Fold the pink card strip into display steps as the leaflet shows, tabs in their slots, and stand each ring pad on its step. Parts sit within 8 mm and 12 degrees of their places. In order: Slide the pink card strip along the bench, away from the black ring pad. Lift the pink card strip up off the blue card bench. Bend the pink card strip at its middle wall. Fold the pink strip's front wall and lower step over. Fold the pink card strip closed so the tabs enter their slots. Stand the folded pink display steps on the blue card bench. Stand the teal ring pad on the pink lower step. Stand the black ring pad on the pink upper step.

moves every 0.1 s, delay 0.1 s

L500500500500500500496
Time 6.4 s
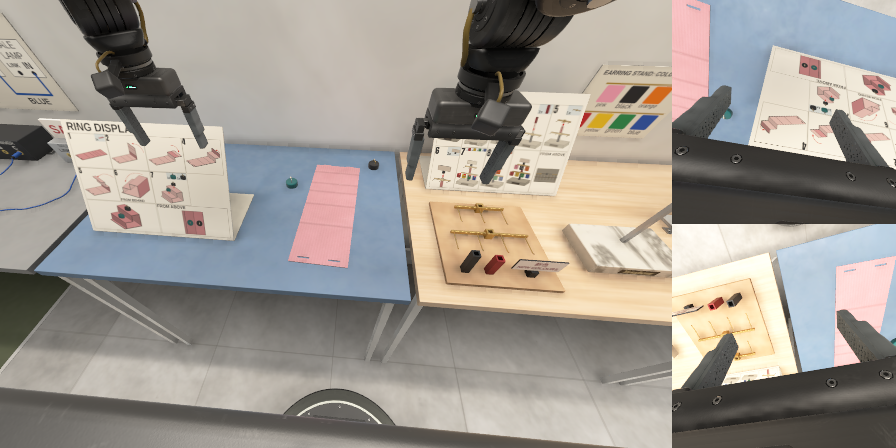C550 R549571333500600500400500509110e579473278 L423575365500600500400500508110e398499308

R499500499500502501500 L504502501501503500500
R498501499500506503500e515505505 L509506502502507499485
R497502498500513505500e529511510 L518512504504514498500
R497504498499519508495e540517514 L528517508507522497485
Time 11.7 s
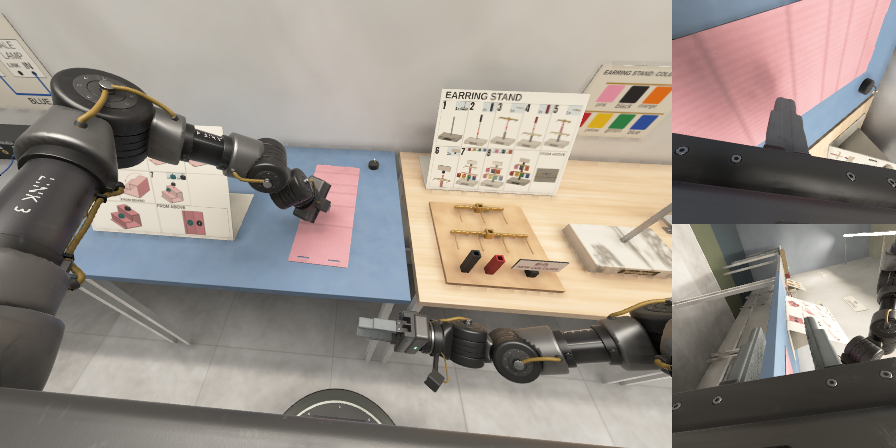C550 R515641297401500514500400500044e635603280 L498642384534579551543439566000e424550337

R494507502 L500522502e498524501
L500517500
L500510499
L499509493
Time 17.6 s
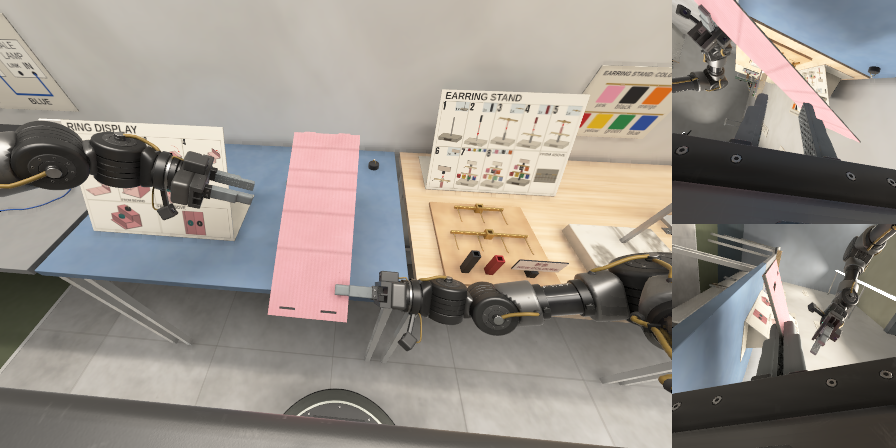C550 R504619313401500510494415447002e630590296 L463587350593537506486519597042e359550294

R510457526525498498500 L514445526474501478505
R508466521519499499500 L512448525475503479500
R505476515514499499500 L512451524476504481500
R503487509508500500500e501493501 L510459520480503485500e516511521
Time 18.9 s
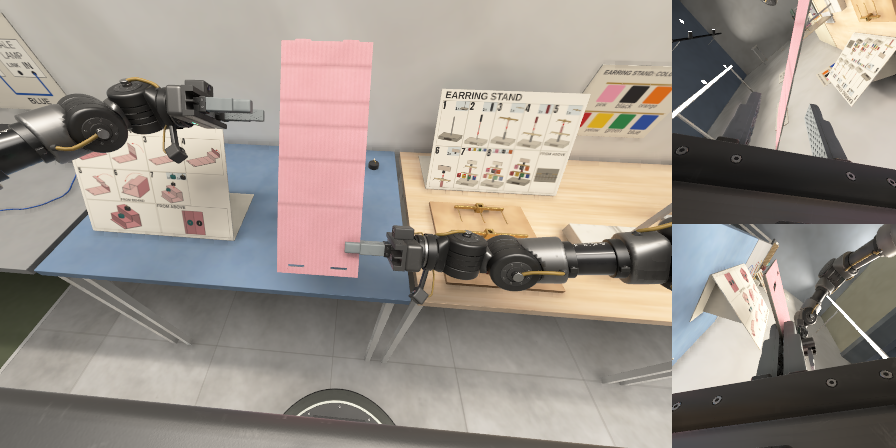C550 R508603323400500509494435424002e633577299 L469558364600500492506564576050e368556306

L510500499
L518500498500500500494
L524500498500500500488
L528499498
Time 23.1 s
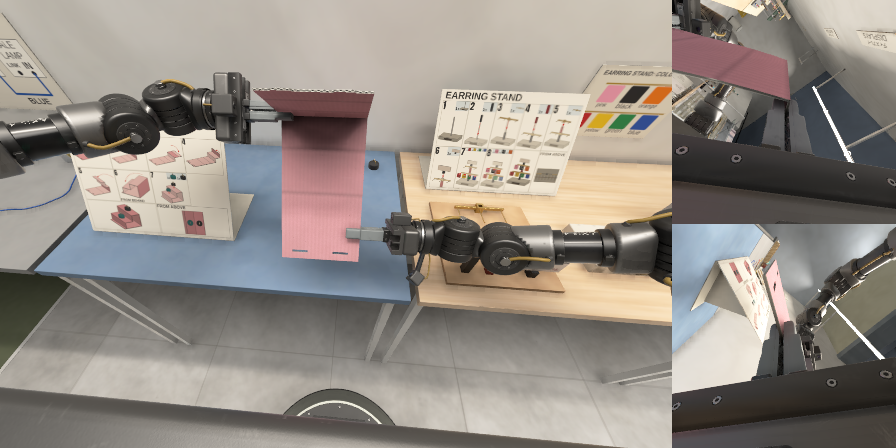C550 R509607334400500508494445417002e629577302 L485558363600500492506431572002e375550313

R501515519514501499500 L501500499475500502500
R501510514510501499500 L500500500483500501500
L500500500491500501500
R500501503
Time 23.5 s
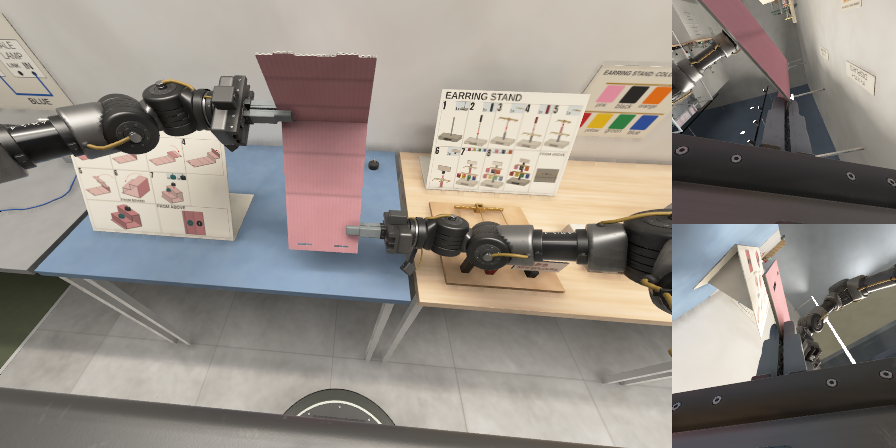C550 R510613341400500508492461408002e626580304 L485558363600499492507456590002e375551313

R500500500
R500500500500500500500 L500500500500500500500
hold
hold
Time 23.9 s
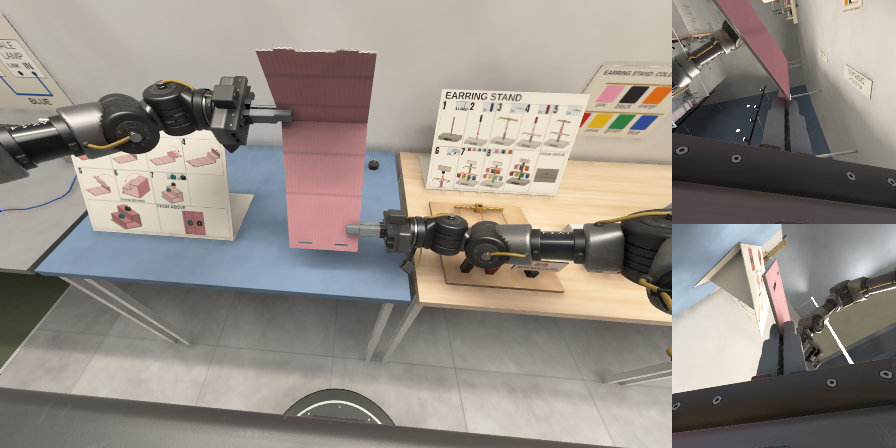C550 R510613342400500509492461408002e626580304 L485558363600500492507458590002e375551313

R500500500500500500520
hold
hold
hold
hold
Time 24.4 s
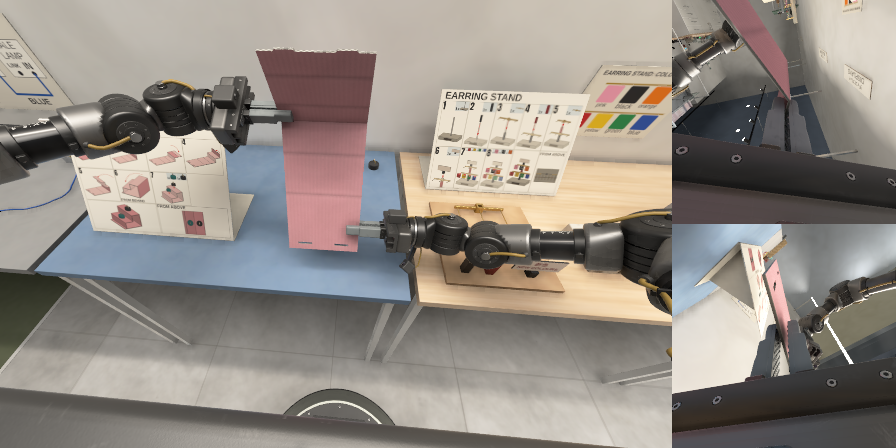C550 R510613342400500508492461408022e626580304 L485558363600500492508457590002e375551313

hold
R503500499
R509500499
R518498498500500500504
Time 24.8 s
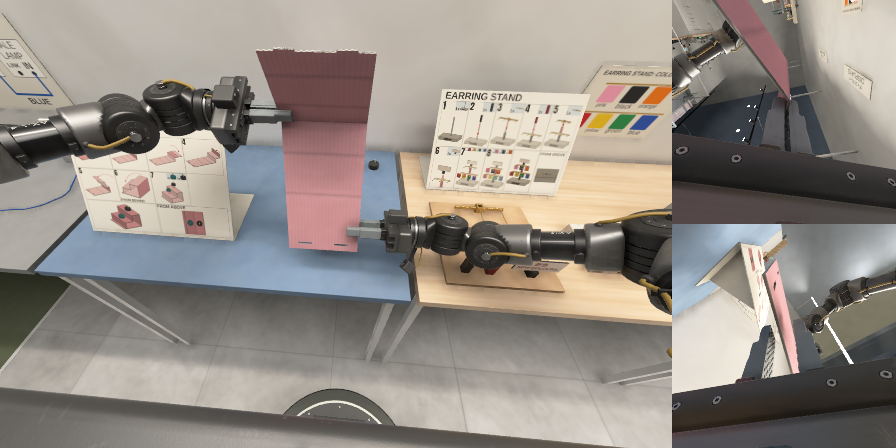C550 R511613342400500509492461408022e627580303 L485558363600500492508457590002e375551313

R527494498501500500500
R529483499505500500507e520482488
R524469501510500499500
R514454503514500499500
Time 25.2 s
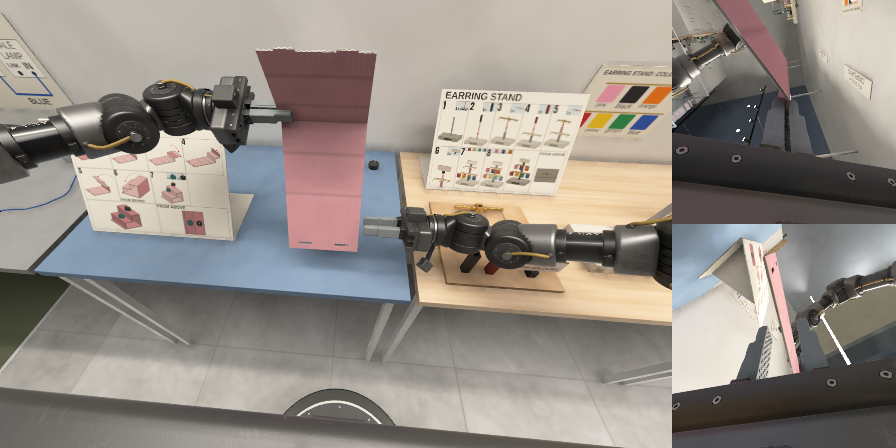C550 R521607341400500509492467406029e634573299 L485558363600500492508457590002e375551313

R506442505517500498500
R502435506519500498503e508460497
R500432506520499498500e506459498
R500433505520499499500e504462498
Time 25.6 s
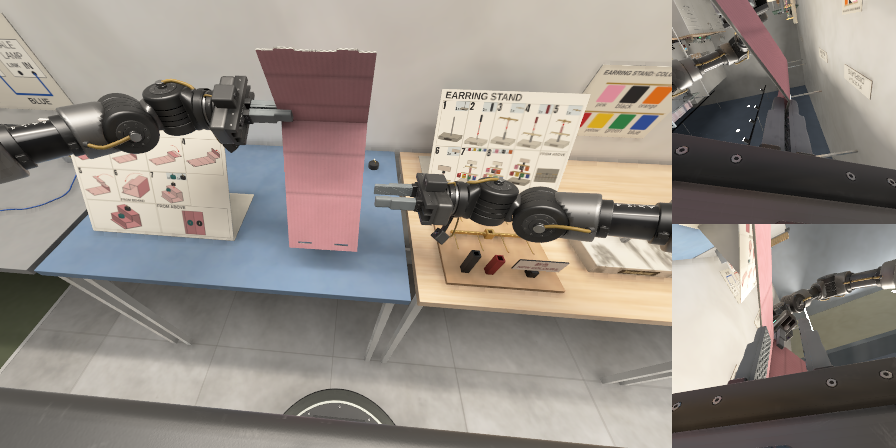C550 R523583343400500509491491401032e638559297 L485558363600500491508457590002e375551313

R500432506520500499500e503462496 Le500498499
R500434505520500499504e502464495
R501432506520500499500e500463495
R500435506519500499500 L500500499
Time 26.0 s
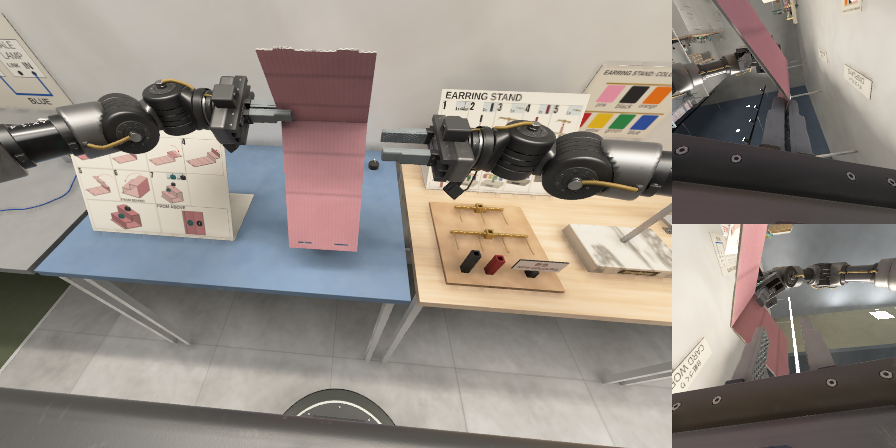C550 R523556346400500508492519402036e639544295 L485558363600500492508457590002e375551313

R498436506519500499500
R493448505516500499500
R486462504512500499500
R479476503507500499493e484484511
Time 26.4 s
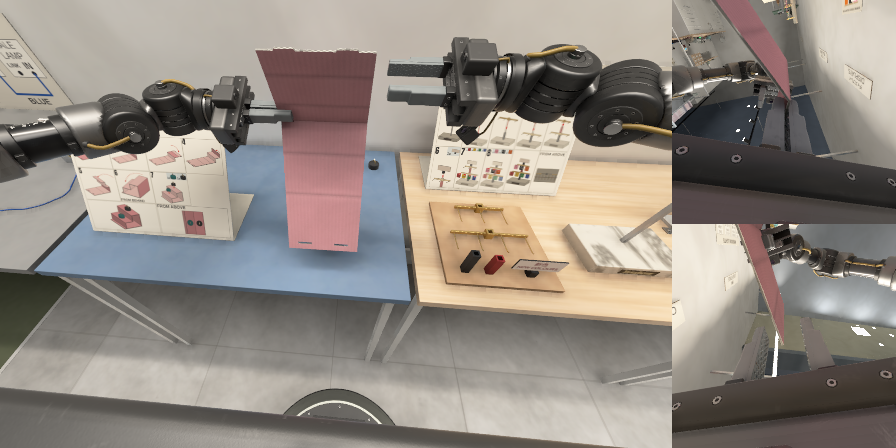C550 R521535348400500508492540409036e636534295 L485558363600500492508457590002e375551313

R474489503e482489514
R475497503500500500491e484493513
R481501501e488497510
R490501501500501501473e492497506
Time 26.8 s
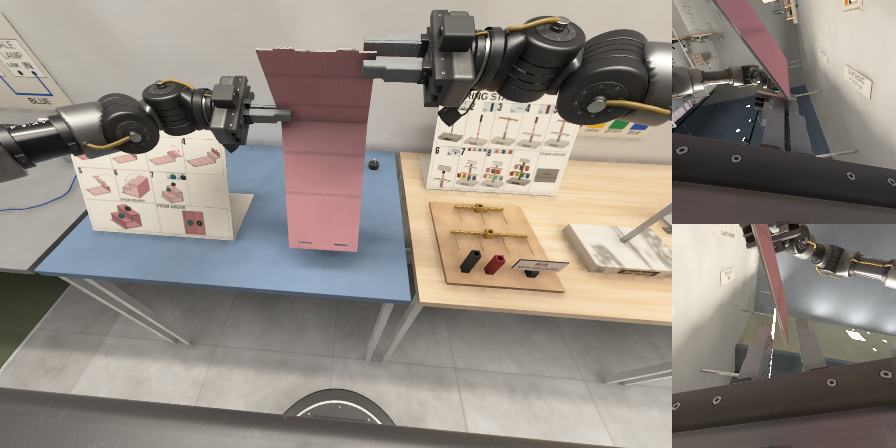C550 R511532349400500508493542409027e630530300 L485558363600500492508457590002e375551313

R497500500e498501502
Re500500500
hold
hold
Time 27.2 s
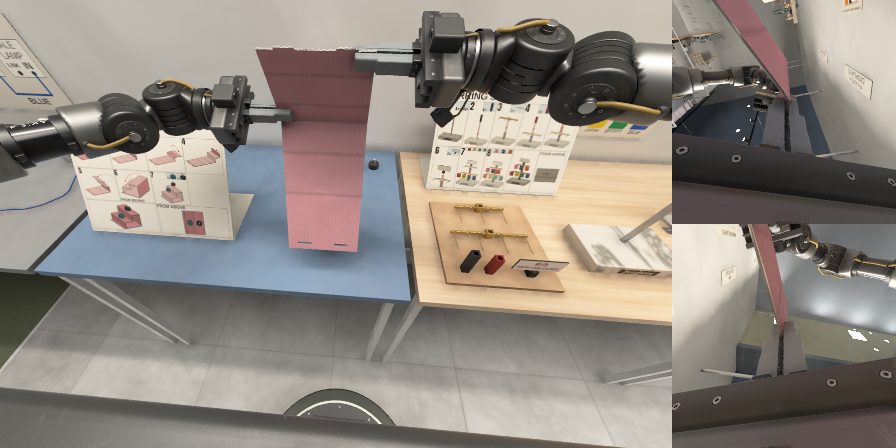C550 R510532349400500509492542410002e629530301 L485558363600500491508457590002e375551313

hold
R500498502495500500500 L500500500504500500500
R501497506489500501500 L500500500508500499500
R501497512480500502500 L500500500515500499500
R501497517472500502500 L500500500521500499500
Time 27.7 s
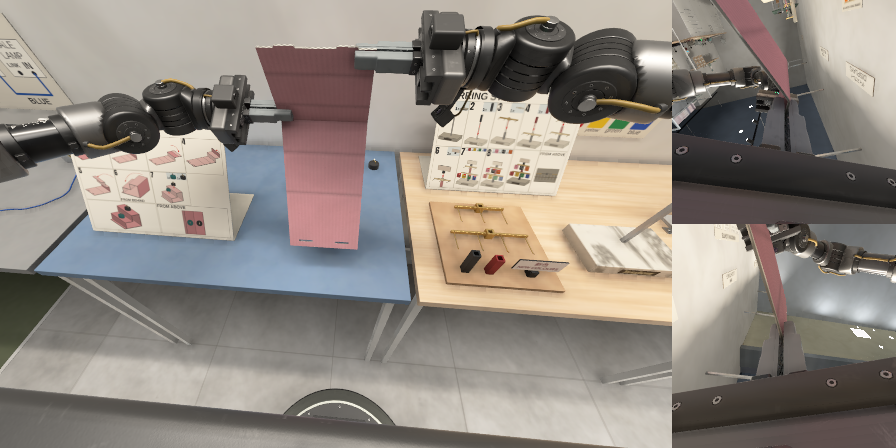C550 R510532351400500508492533406002e628531302 L485558363600499491507451587002e375551313

R502499521467500503500 L500500499526500498500
R502502524464501503500e492510509 L500500498528500498500e500493502
R502505525463501503500e491510510 L500500498529501498500
R502508525463501503500 L500499499529501498500
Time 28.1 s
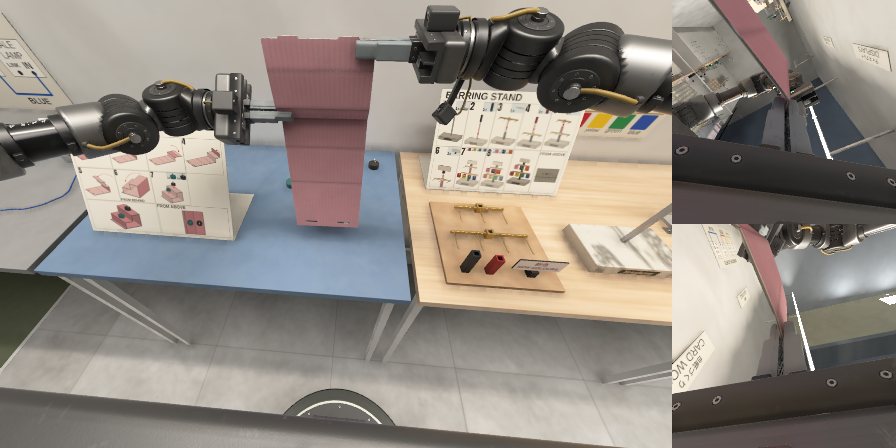C550 R511532359400500507493487401002e625535305 L485558363600500493505425566002e375548313

R502513524464501503500 L501500499529501498500
R502515523464501503500 L500499499528501498500
R502518521464501502500 L500499499527501497500
R502518519467501502500 L500499499525501497500
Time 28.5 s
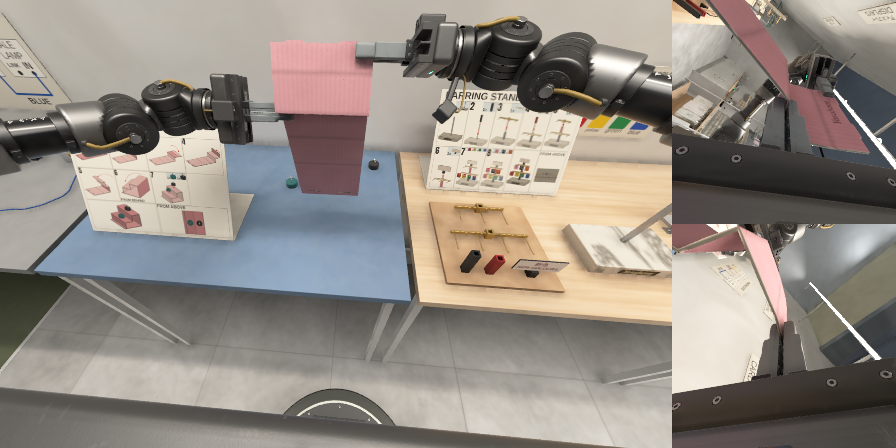C550 R512537368400500508494441419002e622542310 L485558363600500492503406534002e376547313

R501516513474501502500e495512505 L500500499520501498500
R501511508483501501500 L500500499514501499500
R501503503496501500500 L500500499505501500500
R500496498507500499500 L500499499497500500500
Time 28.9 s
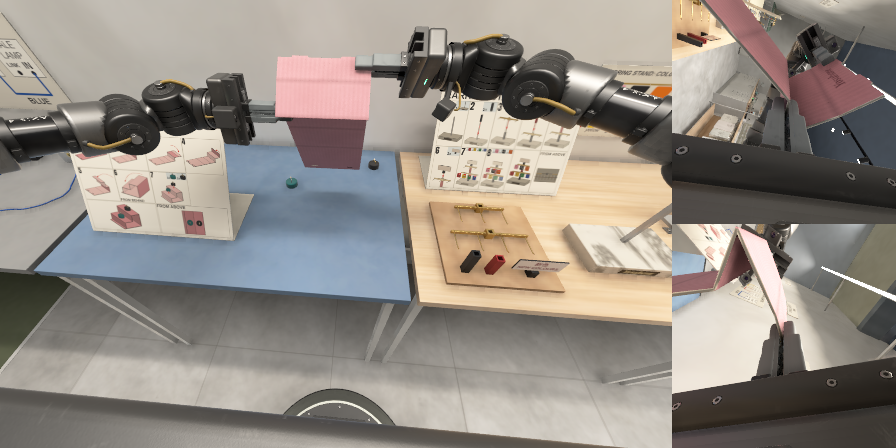C550 R512543372400500508495419442002e620546311 L485558363600500492501401510002e376546314

R500491494519500499500 L500499499490500501500e500499500
R499488491527500498500 L500499499485500501500
R499486489533501498500 L500499499482501501500
R499486487536501497500 L500500499481501501500
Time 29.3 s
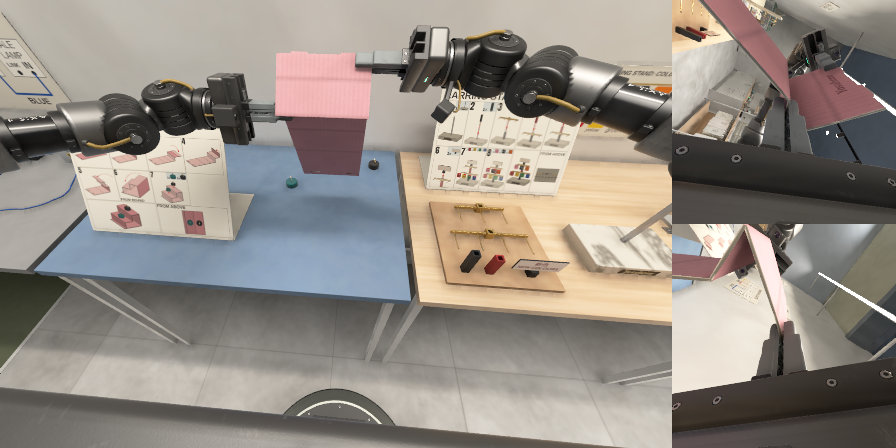C550 R512539370400500508494438422002e621541310 L485558363600500492502403525002e376547313

R499488486537501497500e505481493 L500500499481501501500
R499490487536500497500 L500500498480501501500
R499492487536500497500 L500499498480501501500
R499494488537501497500 L500499498480501501500
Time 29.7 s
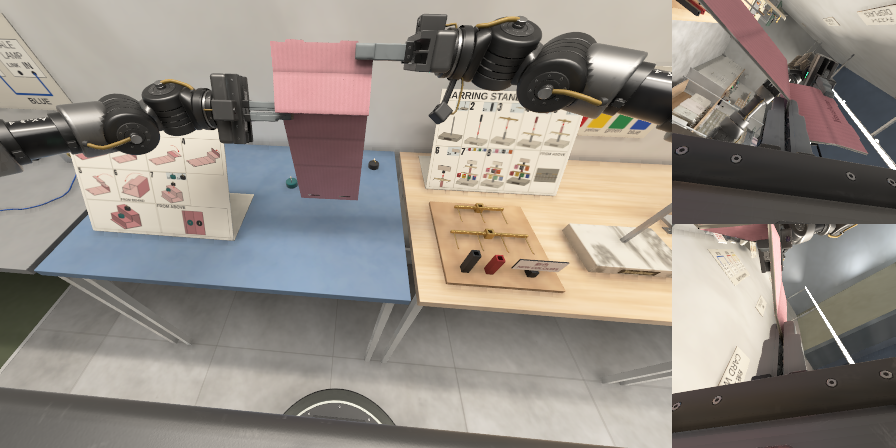C550 R511534365400500508492481402002e623536307 L485558363600500492504413550002e375548313

R500497491538501497500 L501499499480501501500e501501501
R500500495538501497500 L501499499479501501500
R500504499538501497500e499491498 L501499499479501501500
R500506502537501497500e497490499 L500499499479501501500
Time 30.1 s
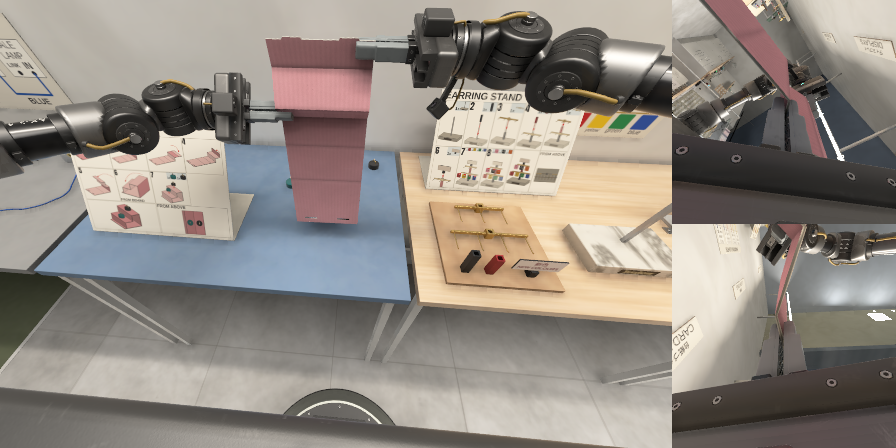C550 R511533361400499508492531405002e624533306 L485558363600500493505431572002e375549313

R499508503537501496500 L500499499479501501500
R499510504537501496500 L500499498479501501500
R500512504537501496500 L500499499479501501500
R500514505537501496500 L501499499479500501500
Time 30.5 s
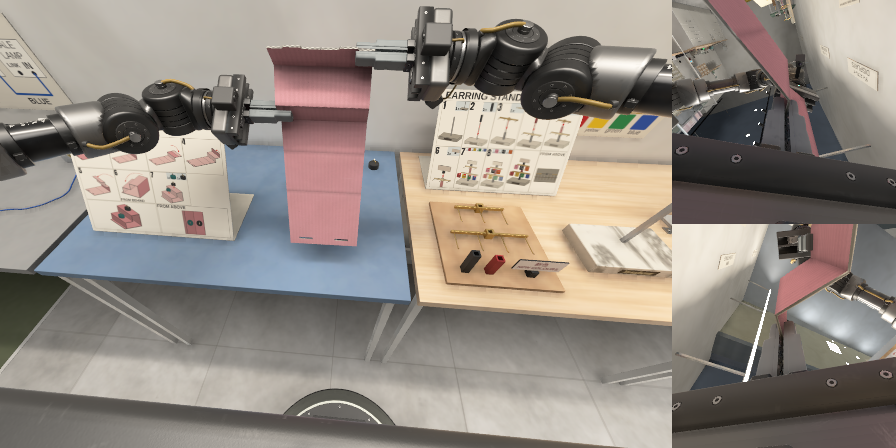C550 R511536362400499507494573432002e623531306 L485558363600500492507454589002e375551313

R500515505537501496500e495498503 L501499499479500501500
R500516506537501497500e494497503 L500499499479500501500
R500515506535501497500 L500499500480500501500
R500515507532501497500 L500499500482500501500
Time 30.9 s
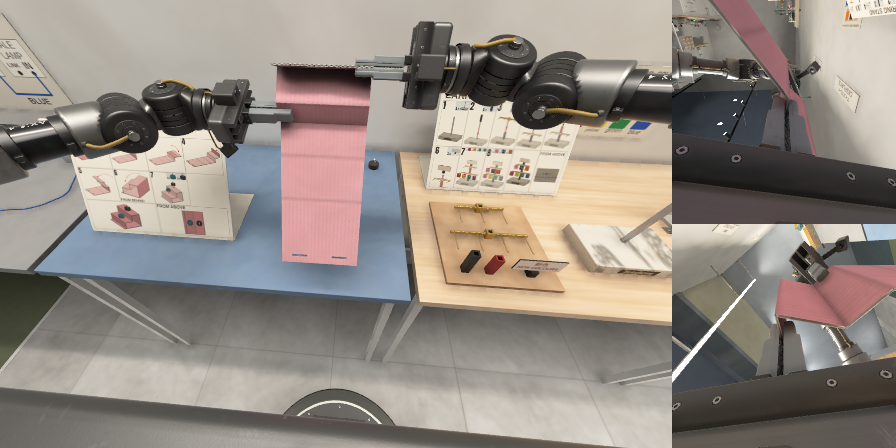C550 R512541364400499508497597475002e621531308 L485558363600501492508481598002e375552313

R500512506525501497500 L501499500486500500500
R500509504516501498500 L501499499491500500500
R499503501504501499500 L500499499497500499500
R499499499494501500500 L500499499502500499500
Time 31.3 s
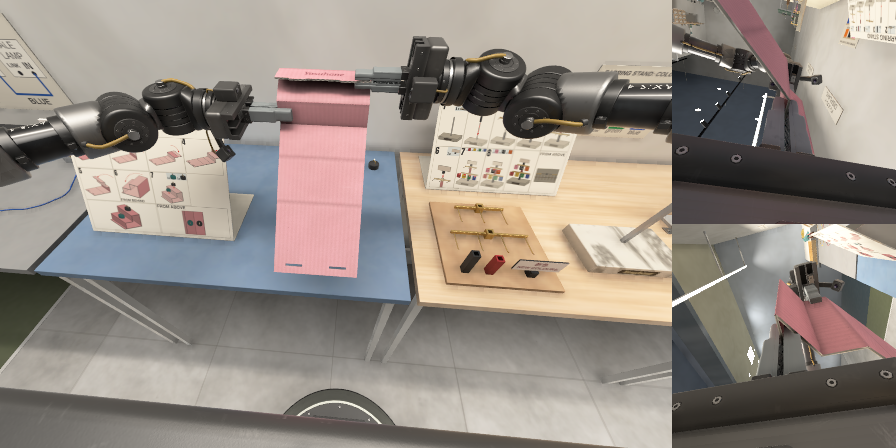C550 R512545366400499508499600505002e620532309 L485558363600501492508499600002e375553313

R499494497484501500500 L500498499507500498500
R500490496476500501500e503495496 L501499500511500498500
R500488496471500502500e503496497 L501499500513500498500e501496501
R499488497468500502500e504498496 L500499500514500499500
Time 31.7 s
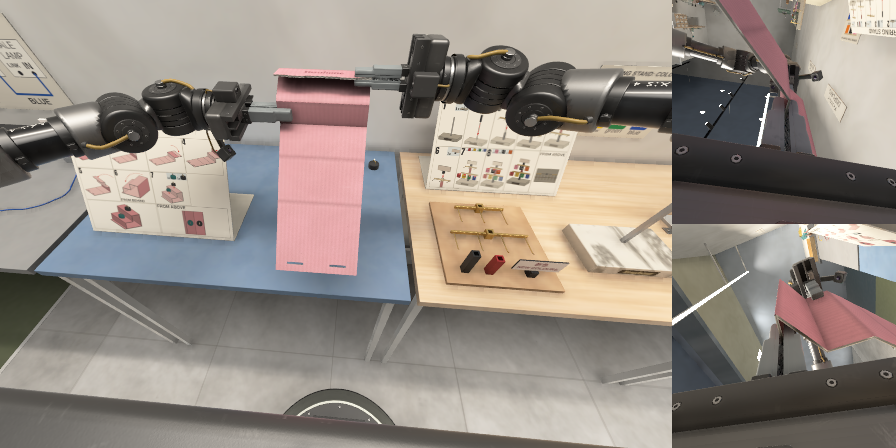C550 R512542365400500508498598481002e621531308 L485558363600500492508488599002e375552313

R499488497467500503500e504500497 L500499500514500499500
R500489497467500502500 L501501500514500499500
R500489498469500502500 L501500500514500499500
R499491499472500502500 L500500500513500499500
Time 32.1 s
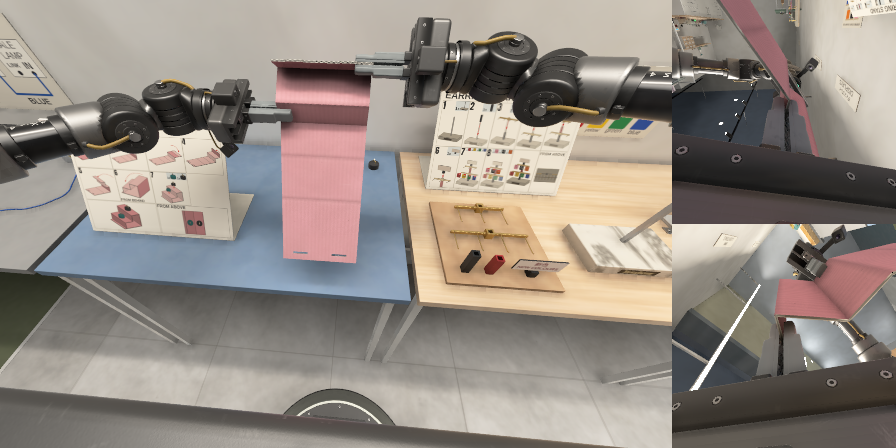C550 R512538364400500508495580440002e622531307 L485558363600500492508469595002e375551313

R499494500478500502500 L500500499509500499500
R500496500485500501500 L500499499506500500500
R500498500 L501500499503500500500
L500500500
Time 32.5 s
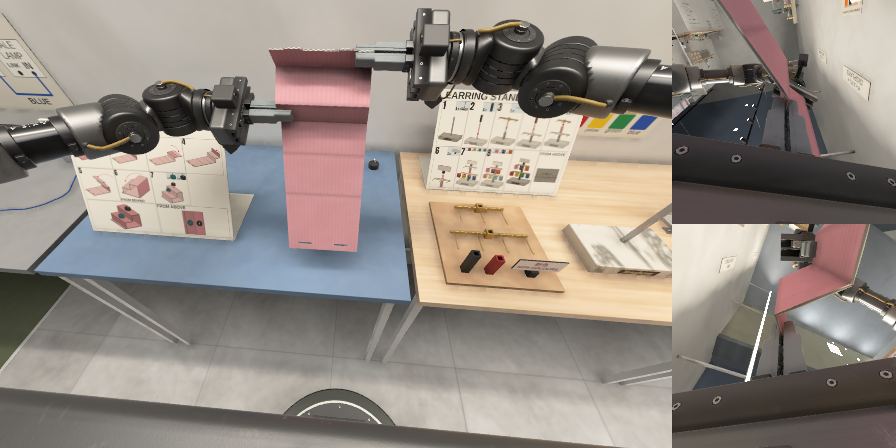C550 R512536364400500508494561421002e623532307 L485558363600500492507458590002e375551313

R500500500500501500500
hold
hold
R500499500500500500500
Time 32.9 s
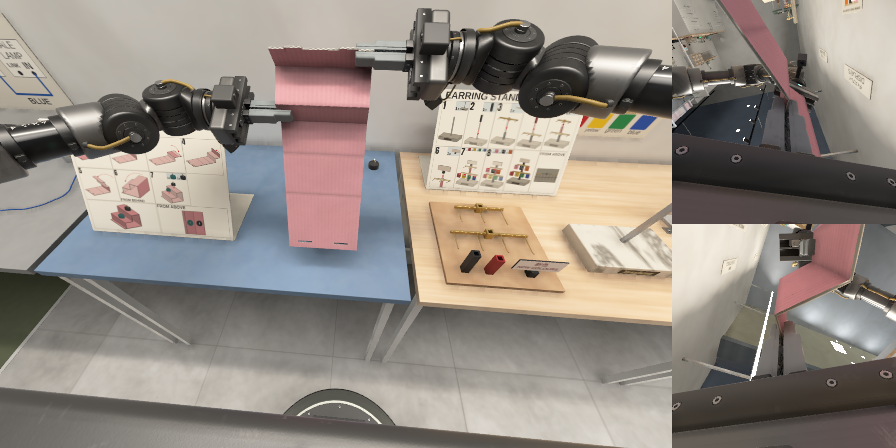C550 R512535364400500508493560420002e623532307 L485558363600500492507458590002e375551313

hold
R500500500
R500500500500500500520
hold
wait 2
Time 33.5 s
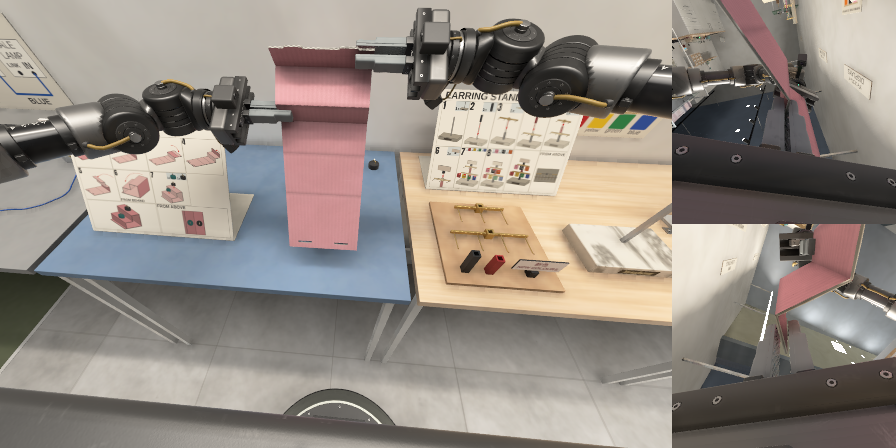C550 R512536364400500508494560420022e623532307 L485558363600500492507458590002e375551313

R503500499
R509500499
R518502498499500500505
R528505496498500500500e518503487
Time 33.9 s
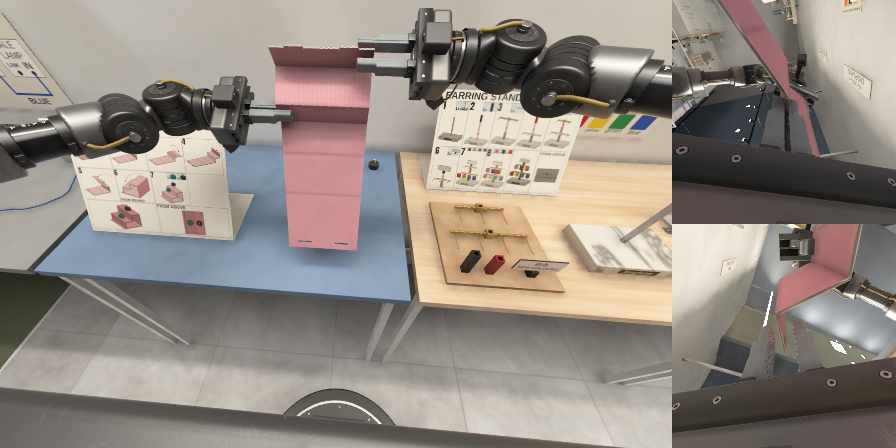C550 R514536363400500508494560420022e625533305 L485558363600500492507458590002e375551313

R529515493494500501509e520508486
R524529490489500501500e519515488
R513545486483500501505e516524492
R505556484478500501500e513530495
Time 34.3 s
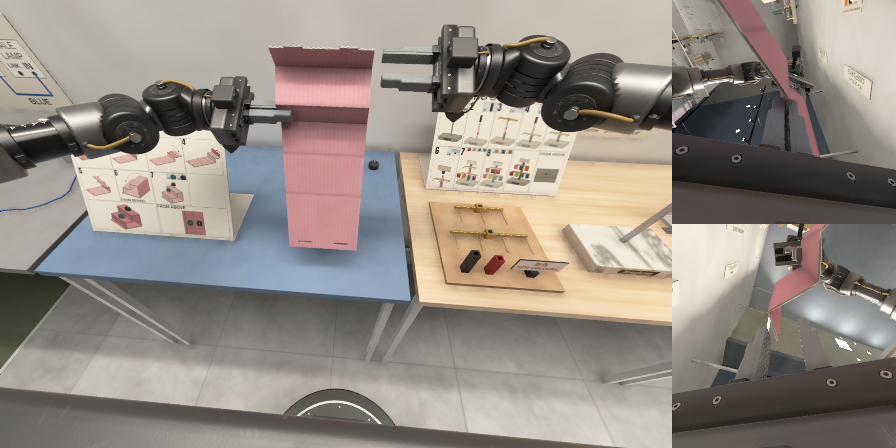C550 R523543361400500508493551414036e632538300 L485558363600500492508458590002e375551313

R499563482476500502504e509534498
R498565481475500502500e506535500
R499564481475500502505e504533499
R499565481475500502500e503536499
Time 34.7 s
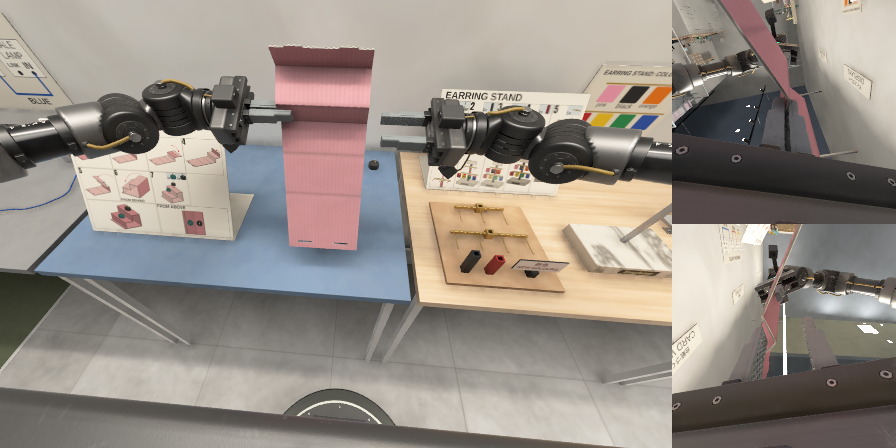C550 R524568353400500509491521403045e635551300 L485558363600500492507458590002e375551313

R499564482475500502504e499538499
R498565481475500502500e499537499
R499562482476499502504
R499559483477499502500
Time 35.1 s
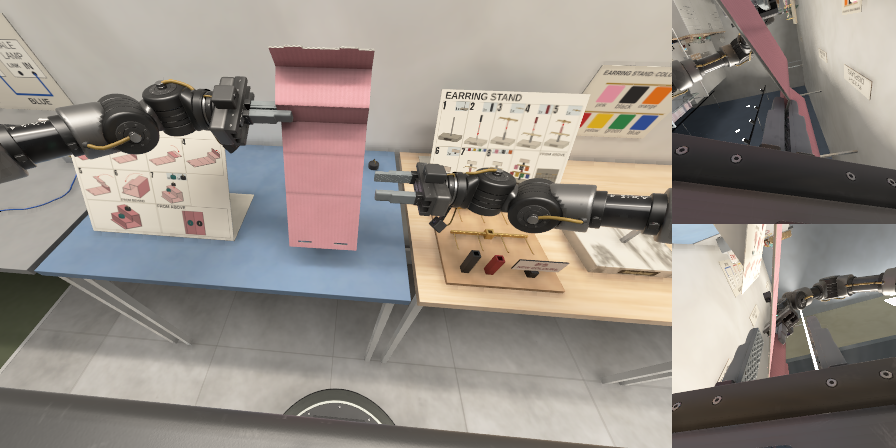C550 R523594346400500509491486401053e635566299 L485558363600500492507458590002e375551313

R499550486480500501500
R499537489486500501500
R499521493492500500500
hold
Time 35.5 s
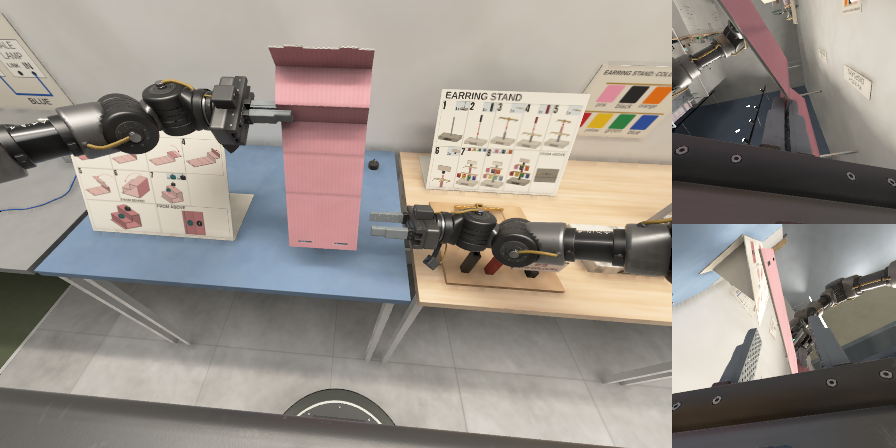C550 R523612341400499508492463408053e634577298 L485558363600500492507458590002e375551313

hold
R500500500500500500500
hold
R500500500500500500497
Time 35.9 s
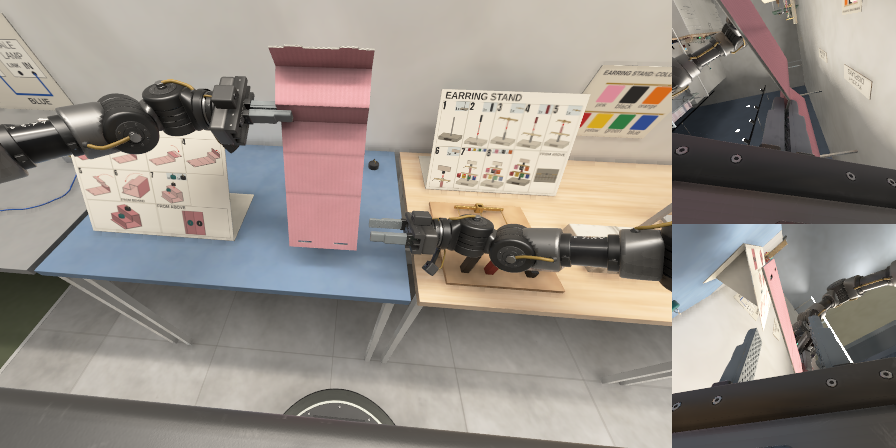C550 R523613341400500509492461408053e634577298 L485558363600500492507458590002e375551313

R496499501e497497504
R492500501500500500486e494497507
R485500502501500500500e490501509
R480501504501500500489e487506510
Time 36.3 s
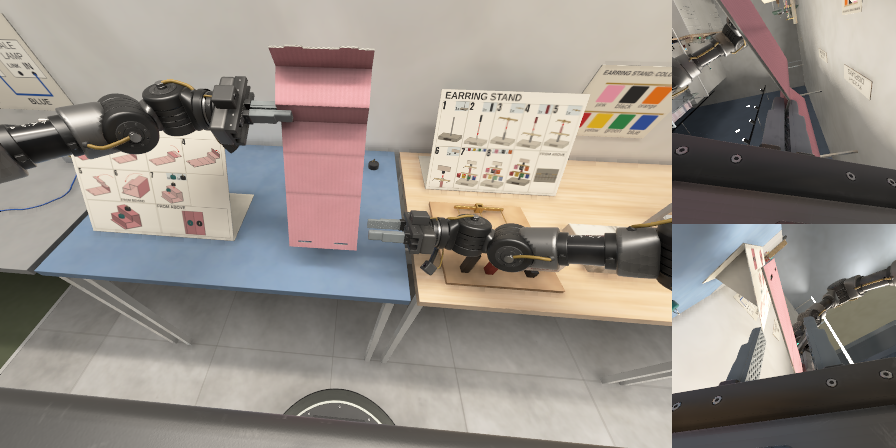C550 R521613341400500508492461408039e631577300 L485558363600500492507458590002e375551313

R477501504501500500500e484506512
R478501504501500500496
R483500503
R488500502
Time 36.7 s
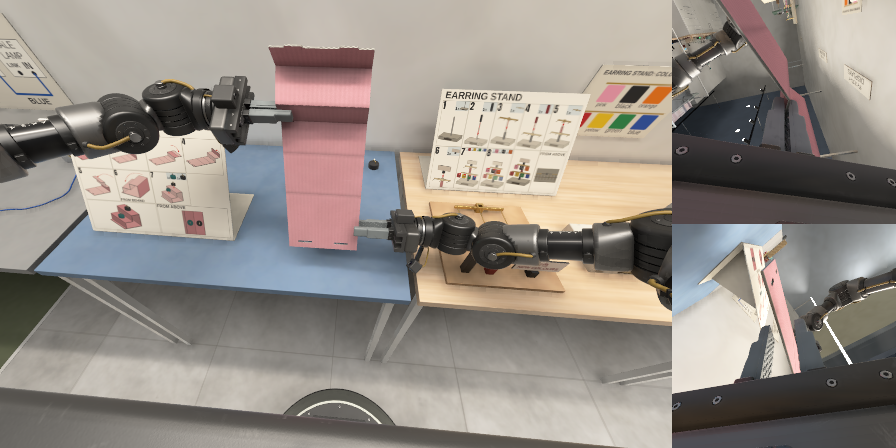C550 R512613343400500508492462408024e626579304 L485558363600500492507458590002e375551313

hold
R498500500
hold
R500500500500500500476
hold
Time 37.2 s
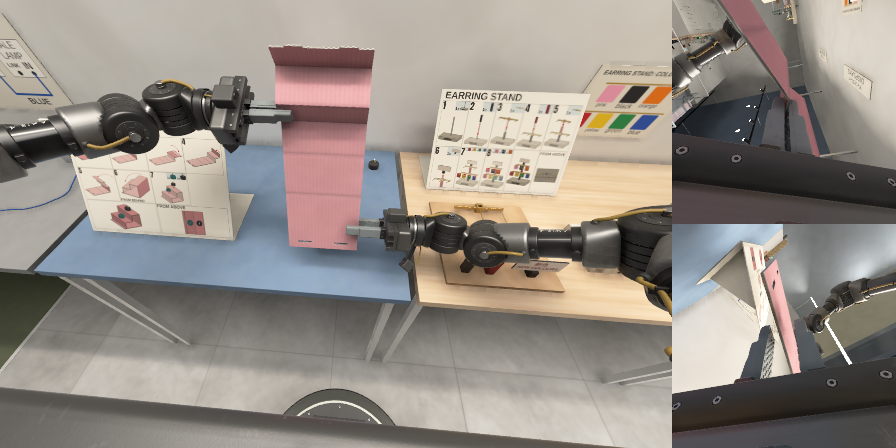C550 R510613343400500508492462408024e625579305 L485558363600500492507458590002e375551313

hold
hold
hold
hold
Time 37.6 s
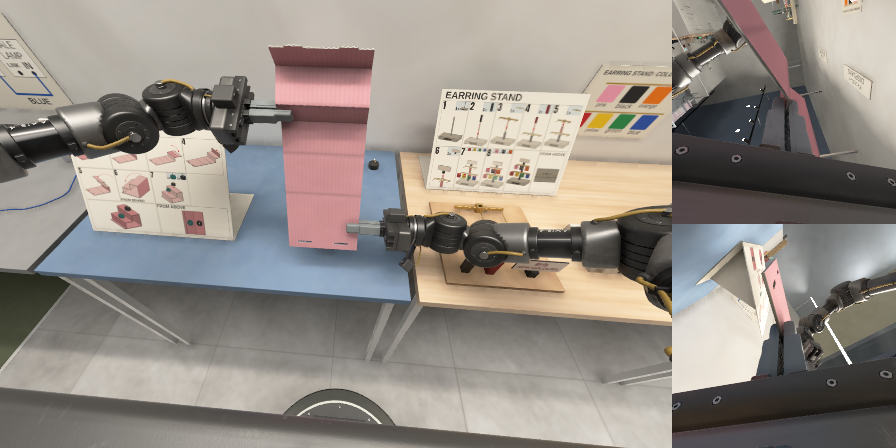C550 R510613343400500508492462408002e625579305 L485558363600500492507458590002e375551313

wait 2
R500499501499500500500 L501499500505500500500
R500499502497500500500 L501499500511500499500
R500497504495500500500 L500500500520500498500
R500495506492500500500 L500500499527500498500
R500491508491500500500 L500500499533500497500e501492499
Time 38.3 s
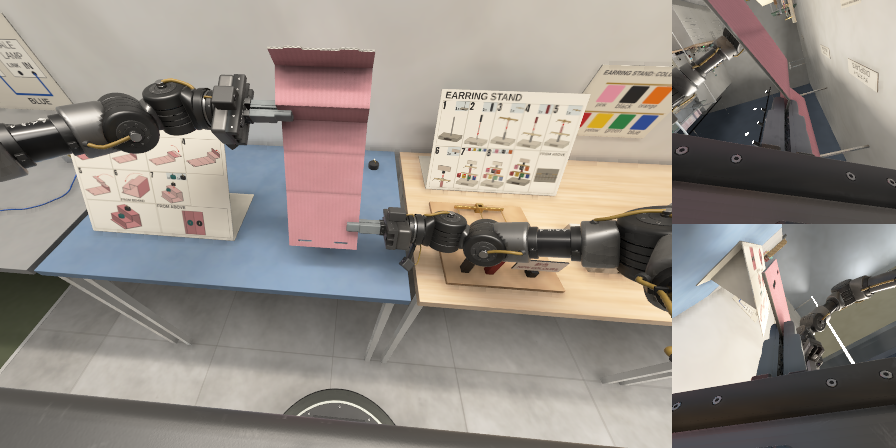C550 R510613344400500508493458409002e624579305 L485558363600500492507441581002e375550313

R500488509490500501500 L501500499535500497500
R500485509490501501500 L501501499535500498500
R500481508489501501500 L502502499535500498500
R499477508490501502500 L502503498536500498500
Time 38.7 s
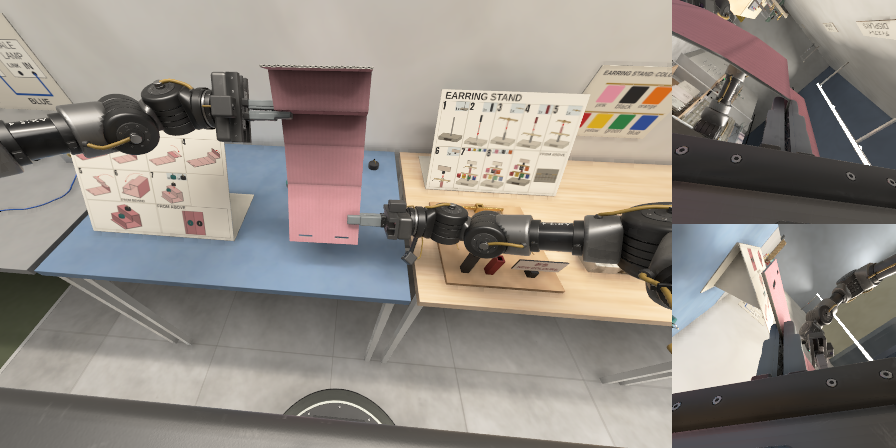C550 R510609347400501508493446416002e625577305 L484557363600499492503410544002e376548313

R499473507490501502500 L502504498536500498500
R498469506491501503500e502487502 L503505498535500499500e504491503
R498468504491501503500e503485502 L503505498535500499500e504489503
R498468502491501503500 L503503498536500499500
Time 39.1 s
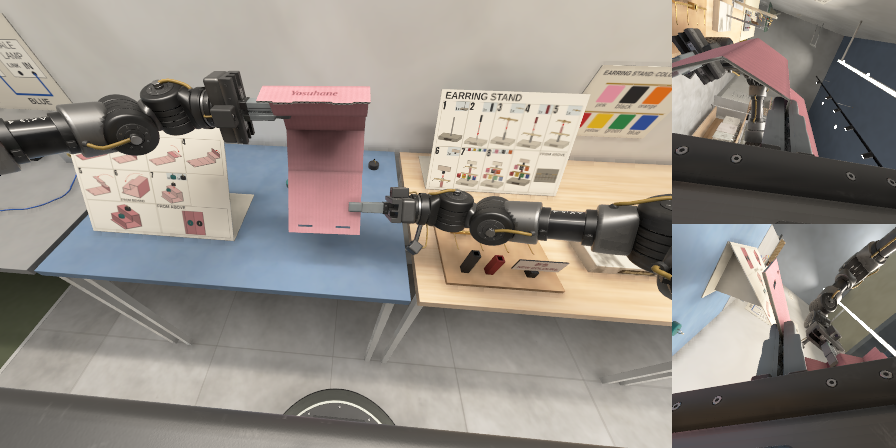C550 R511600349400501508493434425002e626571306 L484557363600499492499400496002e377545314

R499468500491501502500 L502502499536500498500
R498466497491500502500 L502502499536500498500
R498467495490500501500 L501502499536500497500
R498467493491500501500 L501501499534500498500
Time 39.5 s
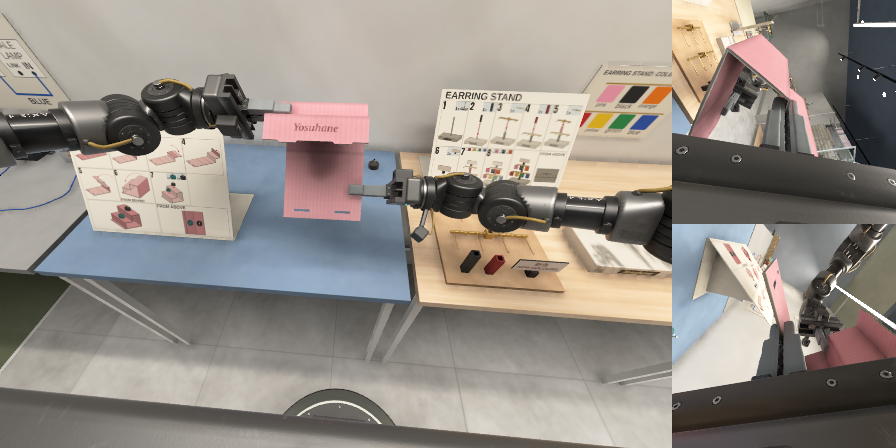C550 R510588349400500508494424435002e629566305 L485558363600500491495414449002e377543314

R499470492492500501500e505484498 L502501499531500498500e504492502
R499476493494500502500e505486498 L502500499525500499500
R499484495496500501500e502491499 L502501500517500499500
R499493500497500501500 L501501500509500499500
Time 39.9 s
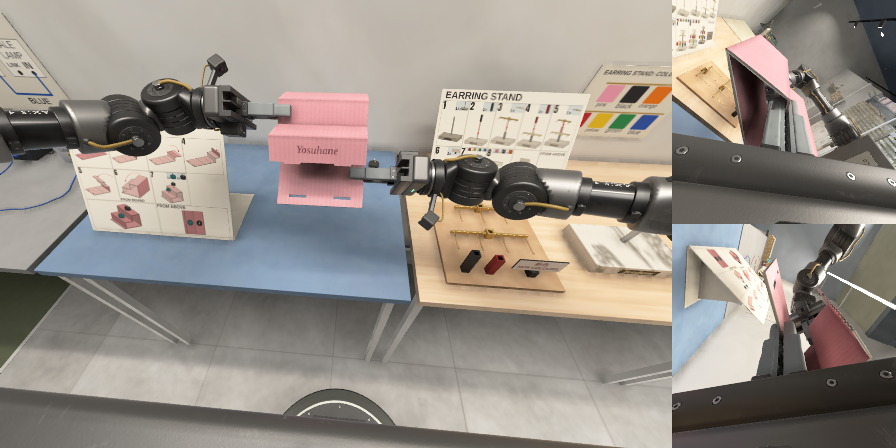C550 R510578346400500509495418444002e631561304 L485557363600500491493441420002e378540315

R500500504497499501500 L501502500504500500500
R500506510495500501500 L501501500503500500500
R500509516493500501500 L501500499504500500500
R501508522491501501500 L501500499505500500500
